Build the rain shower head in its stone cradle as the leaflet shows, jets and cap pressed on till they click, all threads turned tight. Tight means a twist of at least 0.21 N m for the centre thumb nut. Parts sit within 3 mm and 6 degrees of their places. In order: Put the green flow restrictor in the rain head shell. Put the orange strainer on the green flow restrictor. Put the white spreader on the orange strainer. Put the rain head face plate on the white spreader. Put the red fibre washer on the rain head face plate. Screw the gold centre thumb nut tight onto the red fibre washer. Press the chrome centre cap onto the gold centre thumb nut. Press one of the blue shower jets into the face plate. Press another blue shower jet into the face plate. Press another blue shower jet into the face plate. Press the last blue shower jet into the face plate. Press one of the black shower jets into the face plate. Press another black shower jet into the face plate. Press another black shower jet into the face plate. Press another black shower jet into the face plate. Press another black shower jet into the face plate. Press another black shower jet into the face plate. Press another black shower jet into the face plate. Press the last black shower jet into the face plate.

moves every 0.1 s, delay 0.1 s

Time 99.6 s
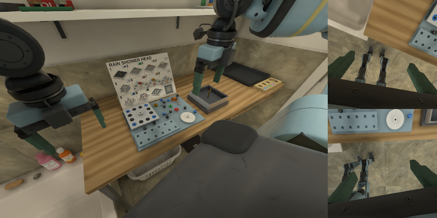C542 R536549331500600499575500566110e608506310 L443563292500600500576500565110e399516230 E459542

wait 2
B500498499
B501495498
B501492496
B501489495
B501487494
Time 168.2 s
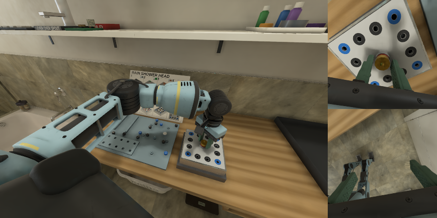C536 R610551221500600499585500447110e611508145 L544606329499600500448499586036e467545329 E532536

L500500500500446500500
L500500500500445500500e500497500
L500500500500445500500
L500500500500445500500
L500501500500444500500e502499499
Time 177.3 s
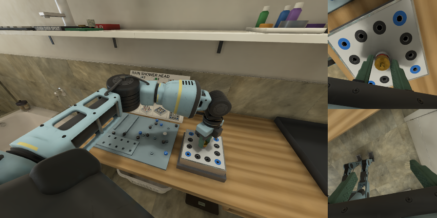C536 R610552221500600499585500447110e611508145 L544606329499600500574501567036e468541329 E532536

L500500500500468500500
L500500500500488500500
hold
hold
L500500500500501500486
hold
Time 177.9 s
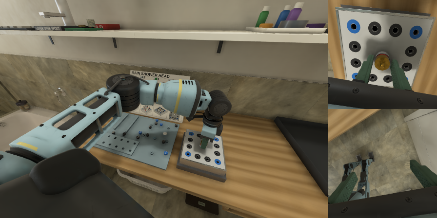C536 R610551221500600499585500447110e611508145 L544606329499600500543501590036e468541329 E532536

hold
L500500500
L500500500500504500500
L500500500500523500500e500498500
L500500500500544500500
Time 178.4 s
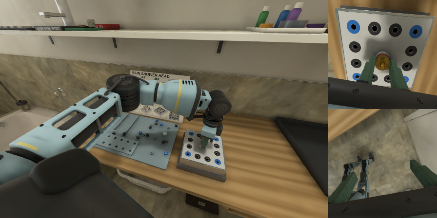C536 R610551221500600499585500447110e611508145 L544606329499600500546501589028e468541329 E532536

L500500500500554500500
L500500500500555500500e499502500
L500500500500555500500
L500500500500556500500e500501500
L500500500499556500500
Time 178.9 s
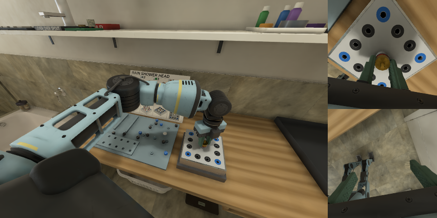C536 R610551221500600499585500447110e611508145 L544606329499600500599501517028e468542329 E532536

L500500500499556500500
L500500500500556500500e500500500
L500500500500556500500
L500500500500556500500
L500500500500555500500e500501500
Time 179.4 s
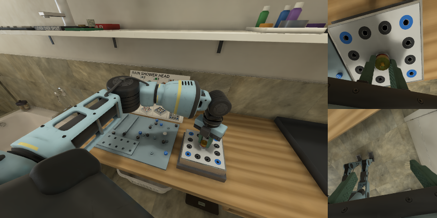C536 R610551221500600499585500447110e611508145 L544606329499600500564501423027e468543329 E532536

L500500500500555500500
L500500500499556500500
L500500500499556500500e500500500
L500500500500556500500
L500500500500556500500
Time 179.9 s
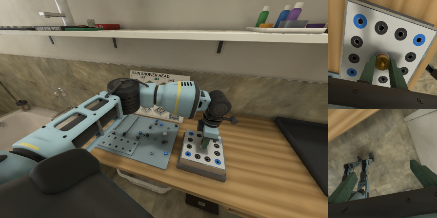C536 R610551221500600499585500447110e611508145 L544606329499600500466500406027e468544329 E532536

L500500500500555500500e500501500
L500500500500556500500
L500500500499556500500
L500500500499556500500e500500500
L500500500500556500500
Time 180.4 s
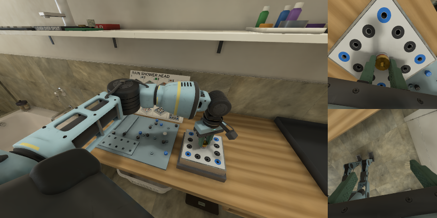C536 R610551221500600499585500447110e611508145 L544606329499600500400499492027e468545329 E532536

L500500500500556500500
L500500500500554500500e500500500
L500500500500544500500
L500500500500533500500
L500500500500523500500
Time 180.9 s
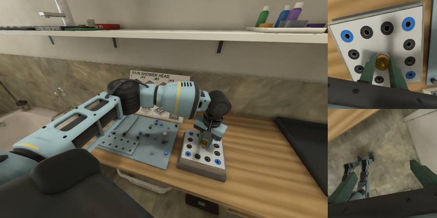C536 R610551221500600499585500447110e611508145 L544606329499600500429499571027e468545329 E532536

L500500500500516500510
L500500500500509500509
hold
hold
L500500500500496500500
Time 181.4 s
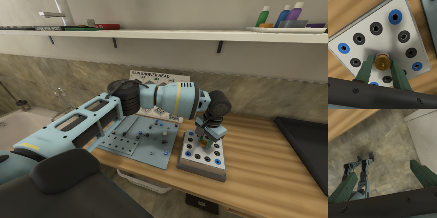C536 R610551221500600499585500447110e611508145 L544606329499600500450499587036e468545329 E532536

L500500500500477500500e500497500
L500500500500457500500
L500500500500448500500
L500500500500446500500e500498500
L500500500500445500500
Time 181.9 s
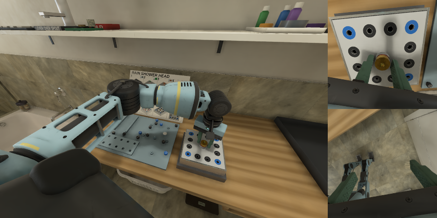C536 R610551221500600499585500447110e611508145 L544606329499600500413499550036e468545330 E532536

L500500500500446500500
L500501500500446500500e500498500
L500500500500446500500
L500499500500446500500
L500500500500446500500e501499500
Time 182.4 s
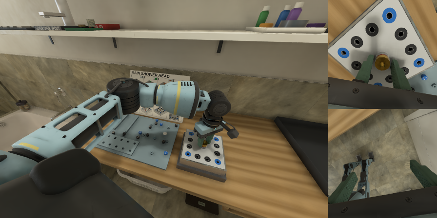C536 R610551221500600499585500447110e611508145 L544606329499600500412499452036e467544329 E532536

L500500500500445501500
L500500500500446500500
L500500500500446500500e500498500
L500500500500445500500
L501500500500445500500
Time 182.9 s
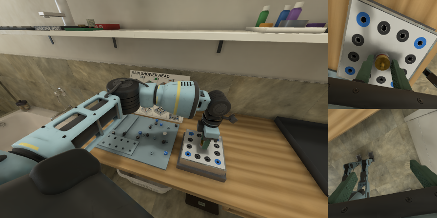C536 R610551221500600499585500447110e611508145 L544606329499600500494500400036e467544329 E532536

L500501500500446500500e500497500
L500500500500446500500
L500499500500446500500
L500500499500446500500e502498499
L500500500500445500500
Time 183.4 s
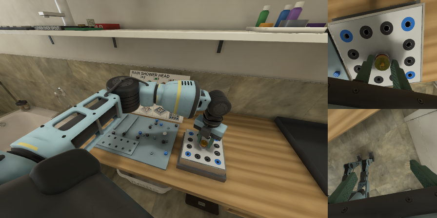C536 R610551221500600499585500447110e611508145 L544606329499600500582500442036e468543329 E532536

L500500500500445500500
L499501500500446500500e501498500
L500500500500446500500
L501499500500446500500
L500500500500446500500e501497500
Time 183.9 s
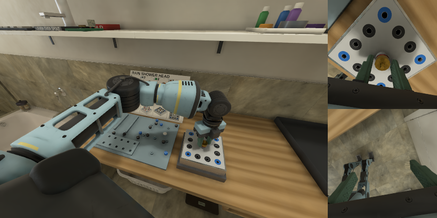C536 R610552221500600499585500447110e611508145 L544607329499600500588501548036e468542329 E532536

L500500500500449500500
L500500500500468500500
hold
hold
L500500500500500500500
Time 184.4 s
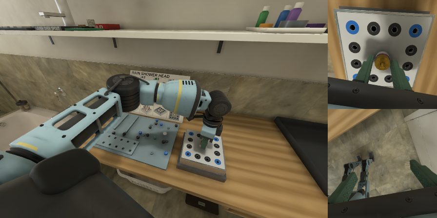C536 R610551221500600499585500447110e611508145 L544606329499600500546501589036e468541329 E532536

hold
L500500500500500500464
hold
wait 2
L500500500500504500500
L500500500500523500500
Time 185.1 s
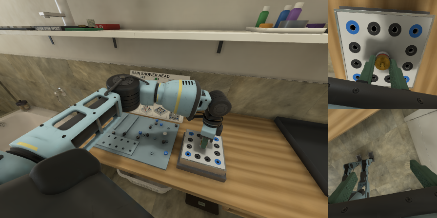C536 R610551221500600499585500447110e611508145 L544606329499600500547501588029e468541329 E532536

L500500500500544500500e500500500
L500500500500554500500
L500500500500555500500
L500500500500556500500e500501500
L500500500500556500500
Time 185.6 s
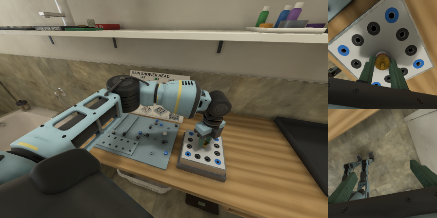C536 R610551221500600499585500447110e611508145 L544606329499600500594501534029e468542329 E532536

L500500500500556500500
L500500500500556500500e500501500
L500500500499556500500
L500500500499556500500
L501500500500556500500e500500500
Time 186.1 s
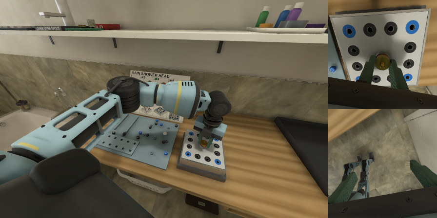C536 R610551221500600499585500447110e611508145 L544606329499600500576501436029e468543329 E532536

L501500500500556500500
L501500500500556500500
L501500500499555500500e499501500
L501500500499555500500
L501501500499556500500
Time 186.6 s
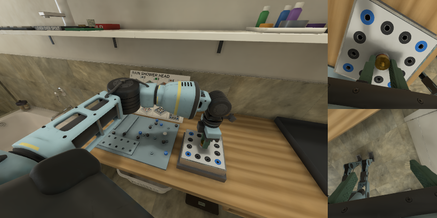C536 R610551221500600499585500447110e611508145 L544606329499600500484500401029e468544329 E532536

L501501500499556500500e500500500
L500501500499556500500
L500501499500556500500
L500501499500554500500e500501500
L500500499499545500500
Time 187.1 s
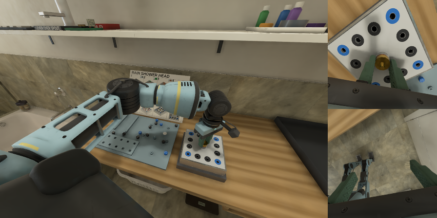C536 R610551221500600499585500447110e611508145 L544606329499600500407499464029e467544329 E532536

L500500499499534500500
L500500499500526500500
L500500499500521500500
L500500500500518500500
L500500501500515500500
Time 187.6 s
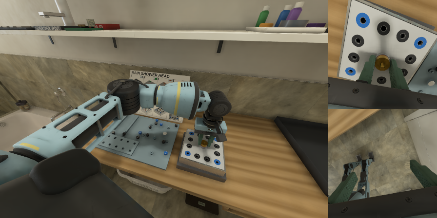C536 R610551221500600499585500447110e611508145 L544606328499600500403499524029e468545329 E532536

L500500500500513500500e500497500
L500500500500512500500
L500500500500508500500
hold
hold
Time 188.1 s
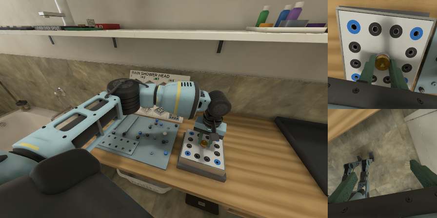C536 R610551221500600499585500447110e611508145 L544606329499600500411499546028e468545329 E532536

L500500500500503500500
L500500500500507500500
L500500500500508500500
L500500500500508500500
L500500500500508500500
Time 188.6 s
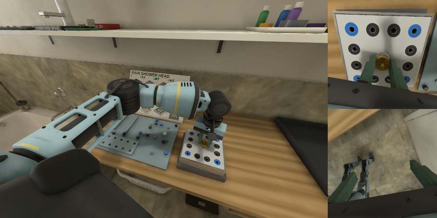C536 R610551221500600499585500447110e611508145 L544606329499600500415499553028e468545329 E532536

L500500500500508500500
L500500500500509500500
L500500500500509500500
L500500500500509500500
L500500500500510500500
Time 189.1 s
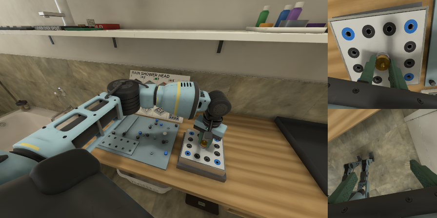C536 R610551221500600499585500447110e611508145 L544606329499600500423499564027e467545329 E532536

L500500500500510500500
L500500500500510500500
hold
hold
hold
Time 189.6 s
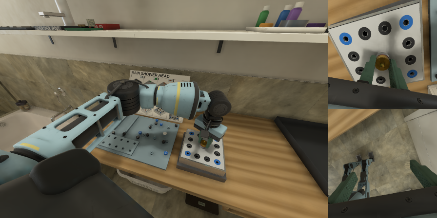C536 R610551221500600499585500447110e611508145 L544606329499600500432499573027e467545329 E532536

L500500500500502500510
hold
hold
hold
L500500500500501500500
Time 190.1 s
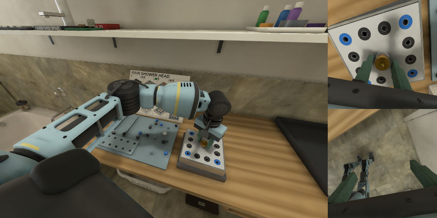C536 R610551221500600499585500447110e611508145 L544606329499600500433499574037e467545329 E532536

hold
hold
L500485500e499489500
L499472501500499500495e498482500
L492474505500497500500
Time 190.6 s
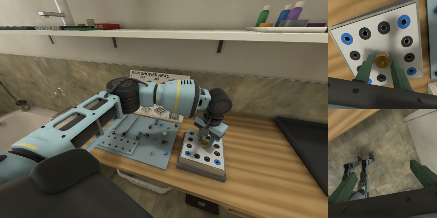C536 R610551221500600499585500447110e611508145 L544602329499600500433499575037e467544329 E532536

L485488509500494500500
L485497511500488500500
L488501509500484500500
L491503506500482500500
L492503505500482500500
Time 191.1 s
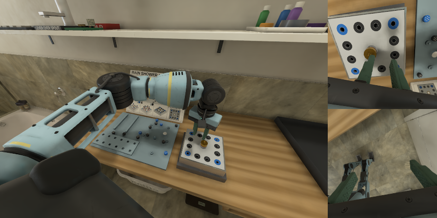C536 R610551221500600499585500447110e611508145 L537598333499600500418499557032e460540331 E532536

L492503505500482500500
L492503506500481500500
L492503506500481500500e493498501
L493503505500482500500e494497501
L493503504500482500500
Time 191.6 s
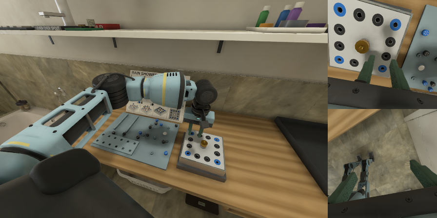C536 R610551221500600499585500447110e611508145 L533599336500600500404499529032e457541332 E532536

L493504504499482501500
L494502505500482500500
L494502505500482500500
L493503504500482500500
L493503504500482500500
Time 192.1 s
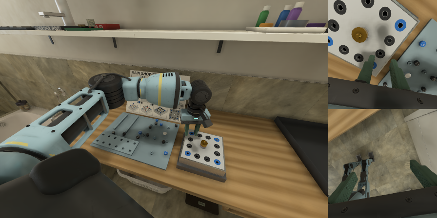C536 R610551221500600499585500447110e611508145 L530600338499600500400499495032e454541333 E532536

L494503504500482500500
L495502504500482500500e495497500
L494502504500481500500
L494502504500482500500
L494504504500482500500
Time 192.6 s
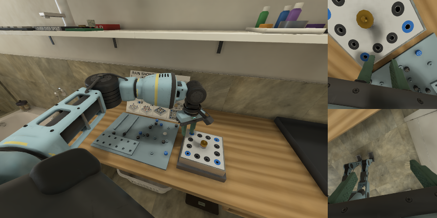C536 R610552221500600499585500447110e611508145 L526602341499600500408499461032e451542333 E532536

L494502505500482500500
L494502504500482500500
L494502504500482500500
L495502504500482500500
L495502504500481500500e495498500
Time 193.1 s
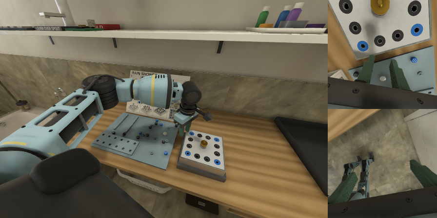C536 R610552221500600499585500447110e611508145 L523604343500600500427500432032e447543334 E532536

L494503504500481501500e496497500
L494502504500482500500
L494503504500482500500
L494502504500482500500
L494502504500482500500
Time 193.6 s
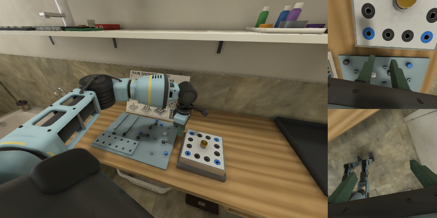C536 R610552221500600499585500447110e611508145 L520605345499600500454499411032e445543334 E532536

L495502504500482500500
L495502504500482500500
L494503504500482500500
L494503504500482500500e495498500
L494502504500482500500
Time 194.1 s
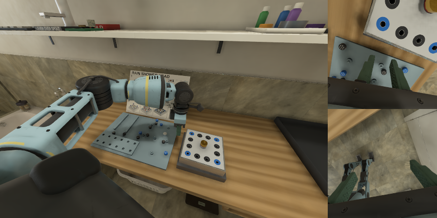C536 R610552221500600499585500447110e611508145 L517607347499600500491500400032e442543334 E532536

L494502504500482500500
L494503504500482500500
L494502504500481500500
L494502504500481500500
L494503504500482500500
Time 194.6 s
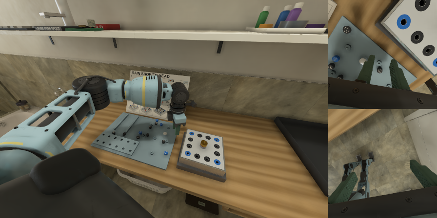C536 R610552221500600499585500447110e611508145 L514607349500600500522500402032e439544334 E532536

L494503504500482500500
L494503504500482500500e496498500
L493503504500482501500
L493502504500482500500
L493503505500482500500
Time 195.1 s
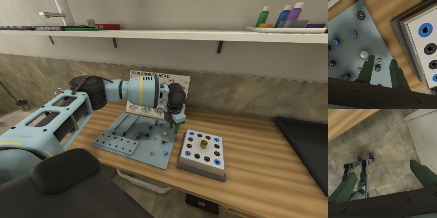C536 R610552221500600499585500447110e611508145 L510609352499600500554500416032e437544334 E532536

L493504505500482500500
L493504505500482500500
L493503505500482500500
L493504505500482500500
L493505505500482500500e496499500
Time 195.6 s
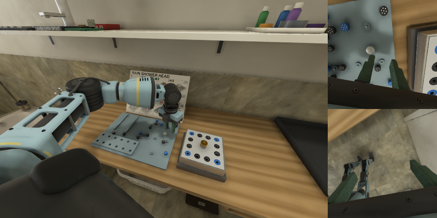C536 R610552221500600499585500447110e611508145 L506611354499600500579500439032e434545334 E532536

L492505506500482500500
L492505506500481500500
L492508506500482500500
L491513506500488500500
L491515506500494500500
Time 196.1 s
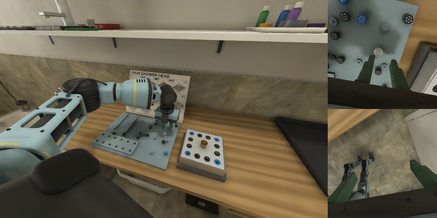C536 R610551221500600499585500447110e611508145 L502614357499600499595501468032e431546333 E532536

L495510504
hold
L500500499501500500500
L500500499
L500500500500500500500
